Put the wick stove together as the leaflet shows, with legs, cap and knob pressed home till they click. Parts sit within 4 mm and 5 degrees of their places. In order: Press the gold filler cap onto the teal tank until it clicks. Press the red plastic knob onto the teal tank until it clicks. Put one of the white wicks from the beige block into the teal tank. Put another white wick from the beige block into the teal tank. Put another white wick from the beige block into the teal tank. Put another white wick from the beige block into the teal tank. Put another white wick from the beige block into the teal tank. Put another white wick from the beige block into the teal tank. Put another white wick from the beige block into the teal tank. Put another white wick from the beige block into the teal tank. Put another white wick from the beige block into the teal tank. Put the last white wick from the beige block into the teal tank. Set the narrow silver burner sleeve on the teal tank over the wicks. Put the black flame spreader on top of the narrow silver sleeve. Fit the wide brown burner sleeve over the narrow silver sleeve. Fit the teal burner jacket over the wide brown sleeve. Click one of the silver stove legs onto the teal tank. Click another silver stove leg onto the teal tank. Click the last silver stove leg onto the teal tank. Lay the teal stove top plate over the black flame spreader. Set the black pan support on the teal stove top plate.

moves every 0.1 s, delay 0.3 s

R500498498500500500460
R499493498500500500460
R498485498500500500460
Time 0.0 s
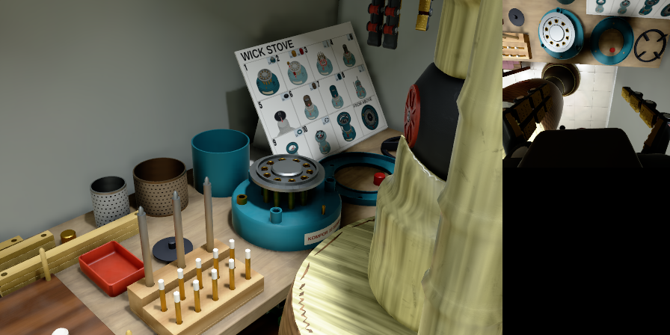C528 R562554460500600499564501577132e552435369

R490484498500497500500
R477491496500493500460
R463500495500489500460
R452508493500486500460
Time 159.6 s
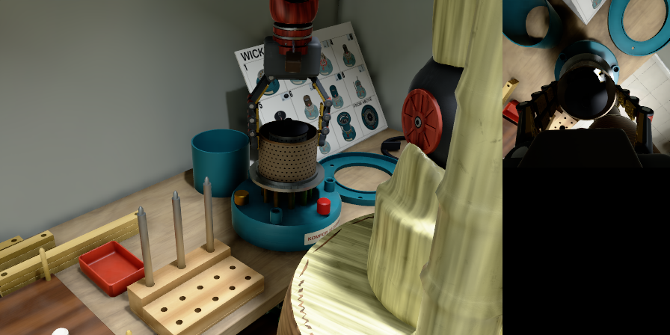C528 R517599463499600500600501500104e537449397

R501498498
hold
R500492498
R500481499
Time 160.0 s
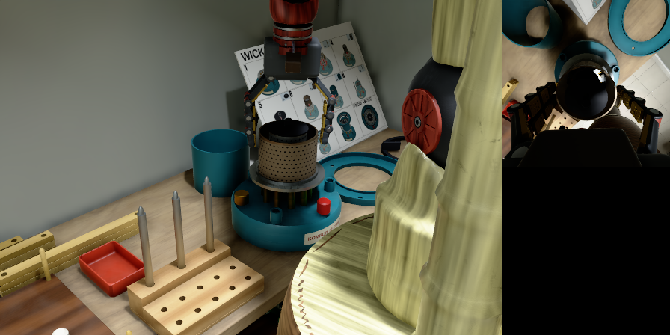C528 R517599463499600500600501500116e537449397

R500471499500500500516
R500465499
R500468502
R499475509
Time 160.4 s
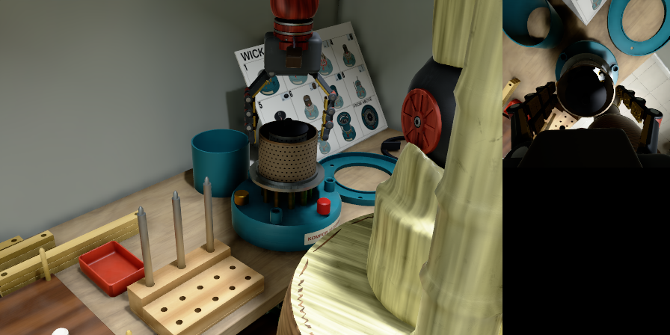C528 R517595462499600500600501500116e538448395

R495487521
R490498533
R484508540
R480516541
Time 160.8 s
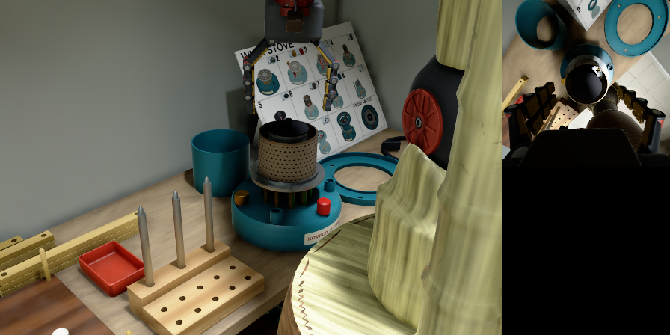C528 R517583464498600501600502500122e539444389

R476520537
R472522533501500500500
R469523529
R466525526
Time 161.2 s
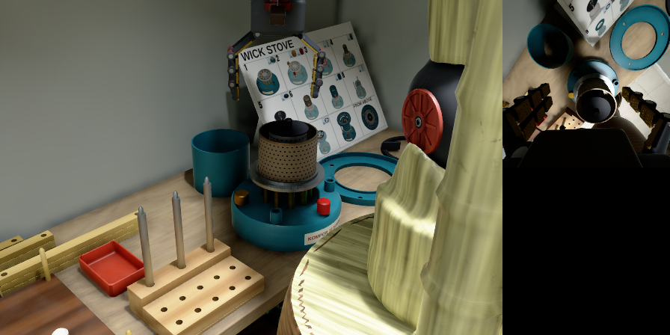C528 R510586481499600499600501500132e535450403

R465526521501500500500
R466526516
R472524511
R482519505
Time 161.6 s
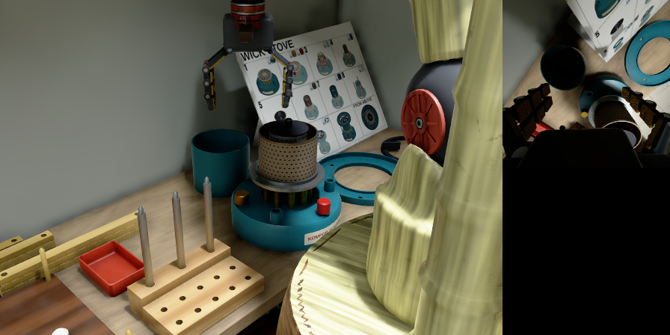C528 R499595493500600499600500500132e526462418

R491511501
R497503499
hold
hold
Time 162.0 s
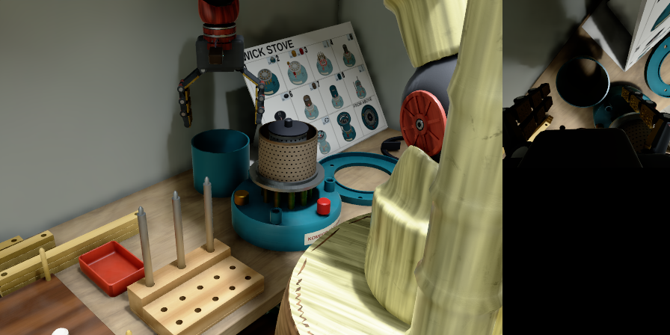C528 R485608500501600499600499500132e518472426

hold
R499507499
R499515498501500500500
R500521498
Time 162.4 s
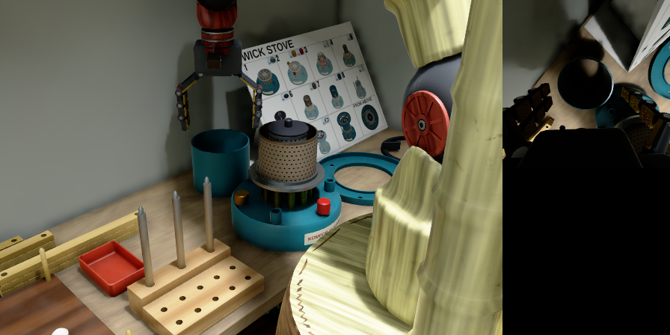C528 R484609500500600499600500500132e517473426

R500521499
R500518498
R500514498500500500478
R500507498
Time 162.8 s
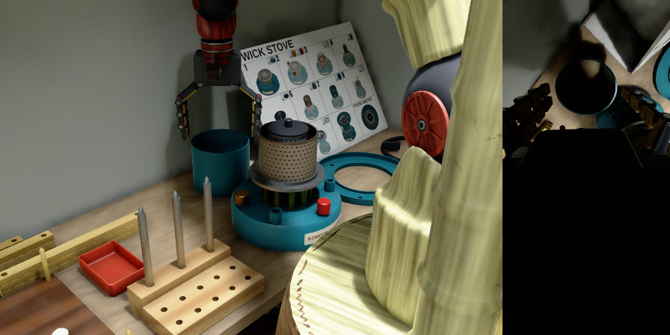C528 R484615500500600500600500500132e516476428

hold
hold
R501498499
hold
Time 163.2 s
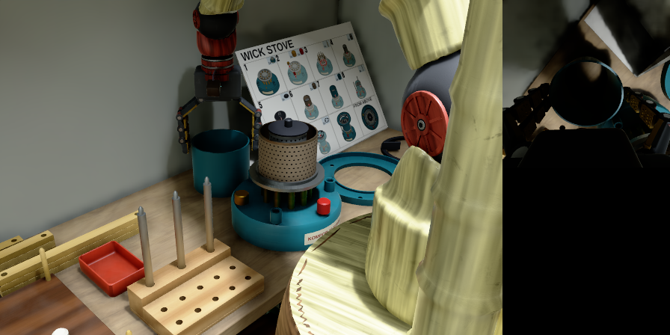C528 R484622500500600500600500500132e515480430

R500499499
hold
hold
hold
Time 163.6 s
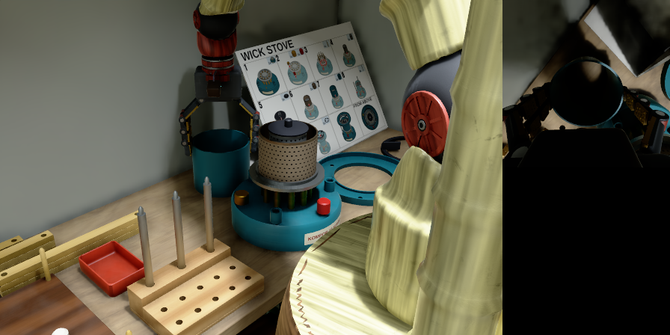C528 R484622500500600500600500500123e515480430

R500486499
R500471499
R500453499
R501445497
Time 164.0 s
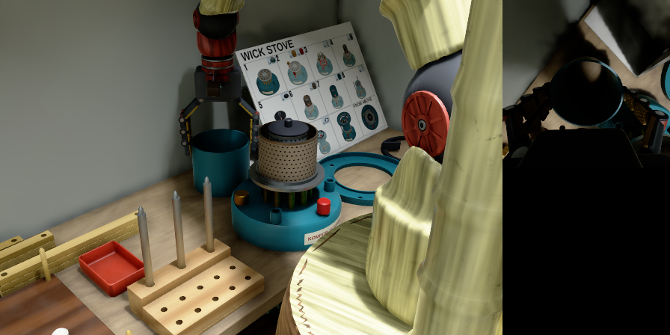C528 R484622500500600500600500500123e515480430

R502441496
R505442494
R509445489
R514447483
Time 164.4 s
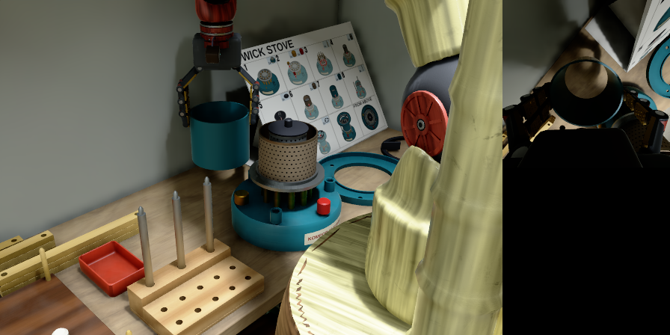C528 R484603500500600500600500500123e518471424

R519450477
R523454472
R527461468
R530466465
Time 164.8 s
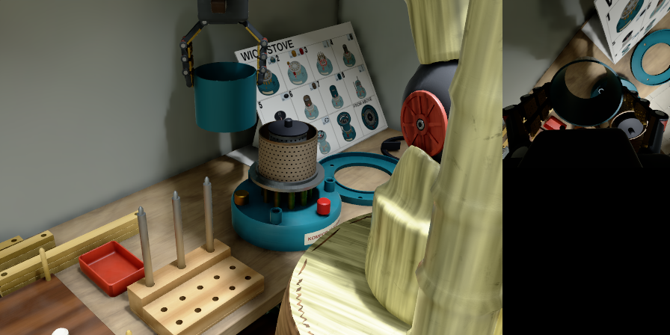C528 R489580495500600501600500500123e524458413

R532473462
R533480459
R534489459
R532497462
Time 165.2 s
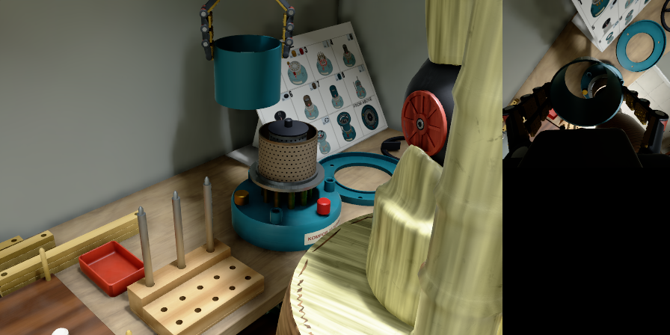C528 R501565481499600501600501500123e533446397

R524505472
R514510483
R506508493
R502502497
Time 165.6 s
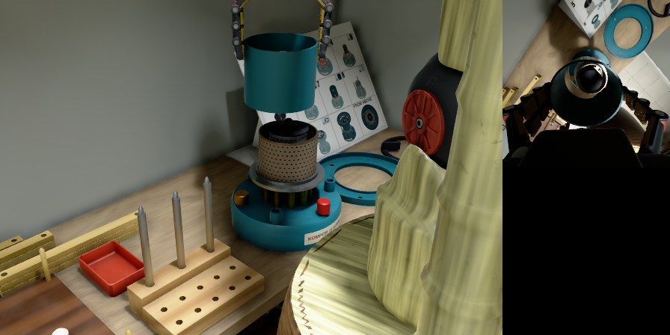C528 R515562465499600501600501500123e541439380

hold
hold
hold
hold
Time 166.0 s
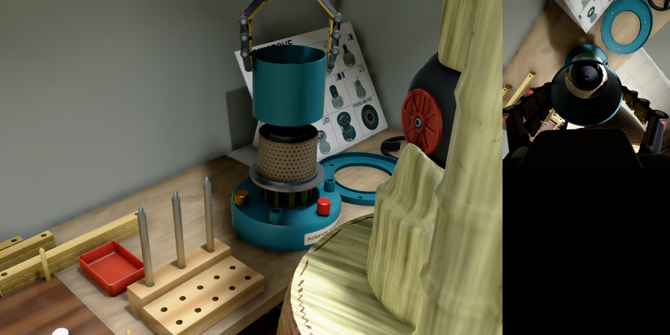C528 R517565463500600500600500500122e542439378

R501507499501500500500
R501518499
R501527499
R500530500
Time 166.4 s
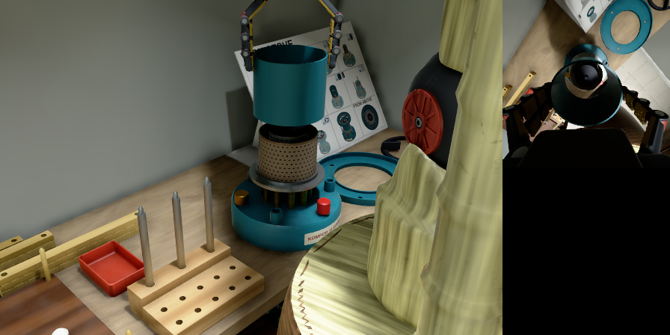C528 R517565462500600500600500500122e542439378

R500532499
R500532498501500501500
R501525498
R501517498
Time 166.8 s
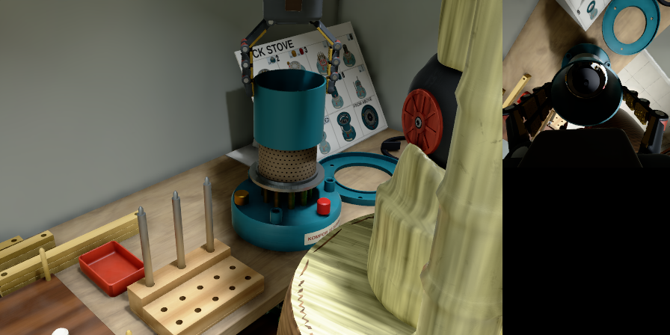C528 R517578463500600500600500500122e541442384

R500507499
R500501498
hold
hold
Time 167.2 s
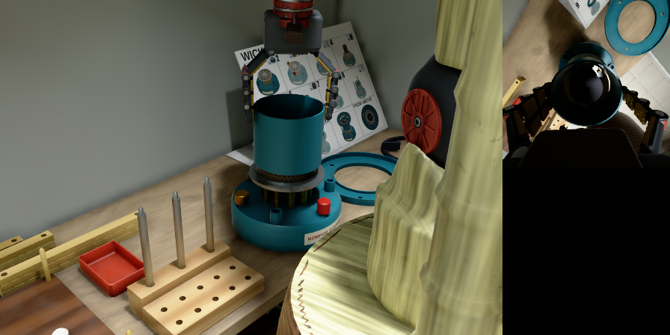C528 R517588462499600501600501500122e539445390

R500502499
R500506499
R500507499
R501505499
R501504499
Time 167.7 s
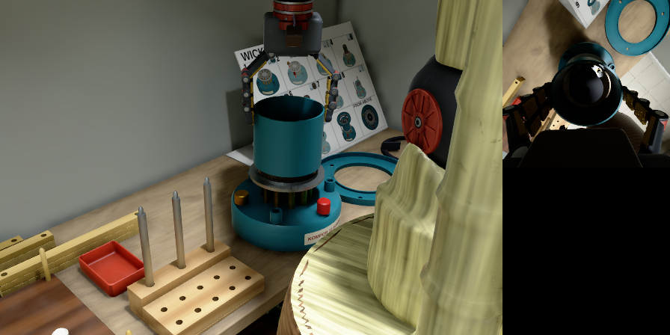C528 R517589462499600501600501500122e539446391

R500504499
hold
R500499498
hold
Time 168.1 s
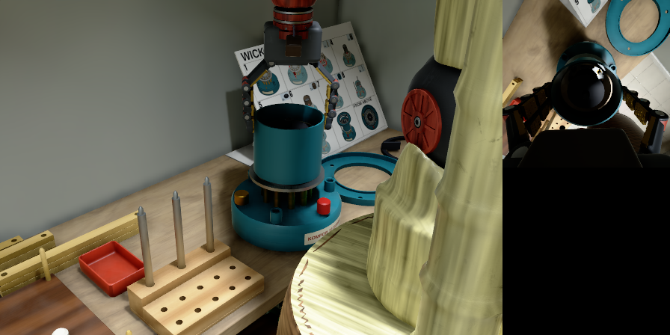C528 R517593463499600501600501500122e538447393

hold
hold
hold
R500499499500500500510
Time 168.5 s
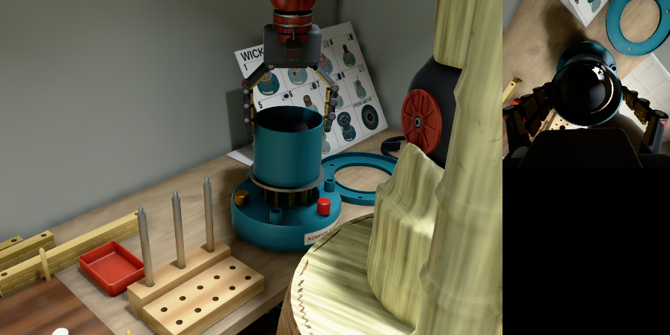C528 R517594463499600501600501500122e538448393

hold
hold
hold
hold
hold
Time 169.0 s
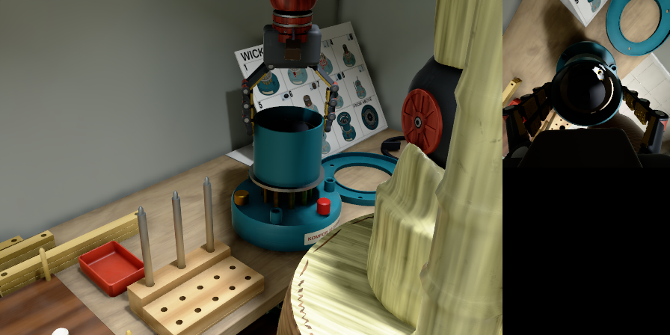C528 R517594463500600501600500500123e538448394

hold
hold
R500492499
R500481499
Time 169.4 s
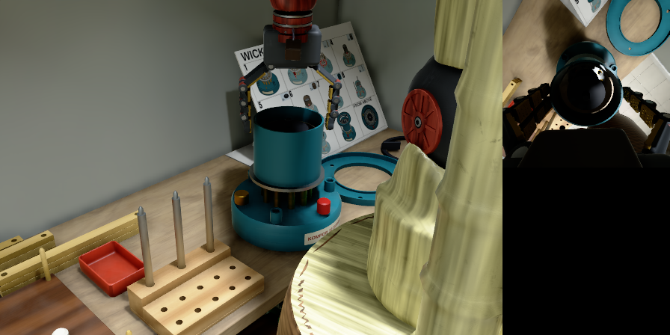C528 R517594463499600501600501500132e538448394

R500471498500500500460
R500465497500500500460
R496468493500499500460
R489474486500497500500
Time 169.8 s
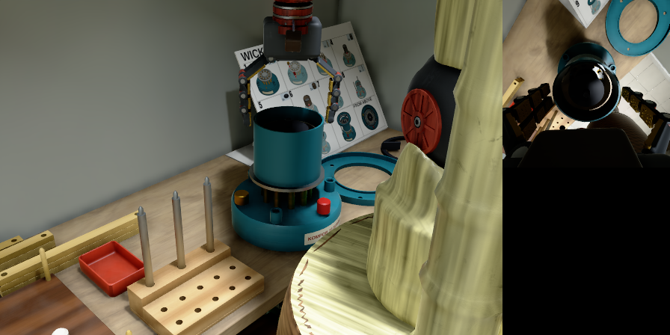C528 R517589463499600501600501500132e538446391

R481482476500496499500
R473490467499494499460
R468497461499493500460
R467502459499492501460
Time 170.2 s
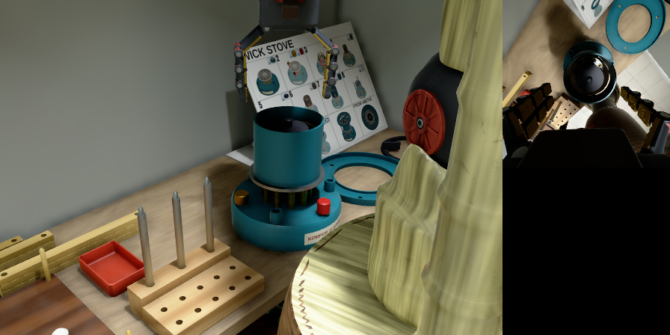C528 R514577459499600502600501503125e540442382

R467506459499492501460
R468510460499493501460
R469513462499493501460
R471515465499493501460e487501500
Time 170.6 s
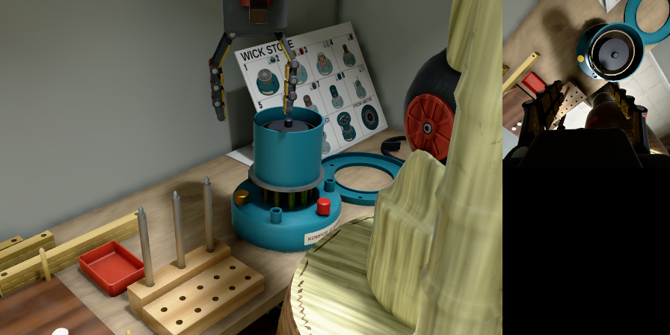C528 R500576442500600501599499514090e539439373

R478516472499495501460e486502504
R487516482499497501466
R494512491499498501500
hold
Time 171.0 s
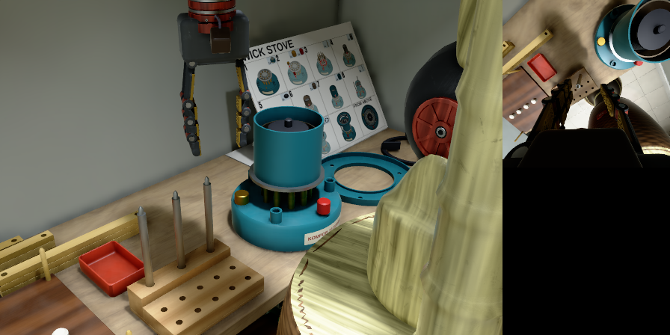C528 R487582427501600501597499523053e535440369

hold
R501499500
hold
hold
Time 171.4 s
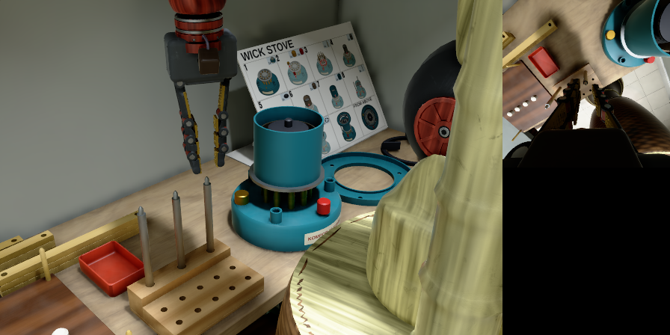C528 R484587423501600501597499526024e532441371

hold
hold
R502498501
hold
R501499500
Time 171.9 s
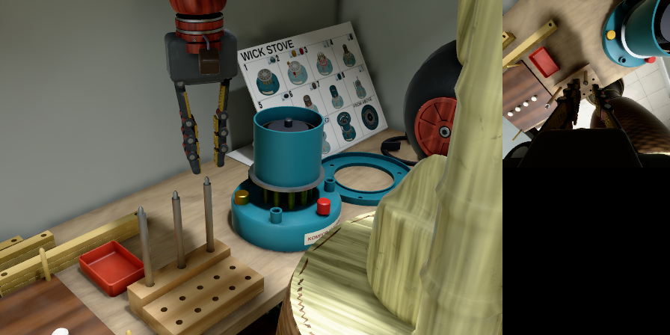C528 R484587423500600500597500526024e532441371

hold
R501500500
R501507500
R500515499
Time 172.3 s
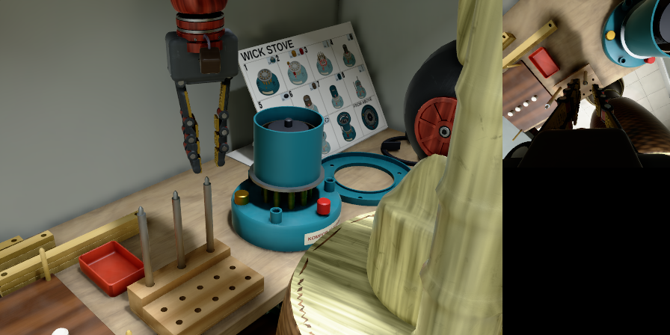C528 R484587424500600500597500526024e532441371

R500520499
R501521500
R502518500
R502513499500500501476
